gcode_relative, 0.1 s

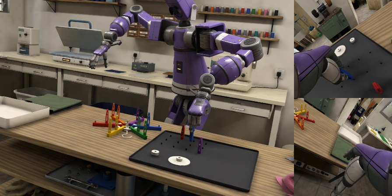R 371 -389 222, 0 0 -100, 95 30 0, 96, tips 15 -12 123, 21 106 124, 4 106 125, -13 107 122. L 417 489 80, 0 1 -100, -89 -46 -1, 0, tips 14 -35 124, 16 -55 126, 6 -45 63, -10 -38 59. Base. Camera 1404 1348 489, -63 -75 -22, -78 62 9

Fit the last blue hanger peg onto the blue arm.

T2 G91 G1 X-0.2 Y-0.4 Z11.0
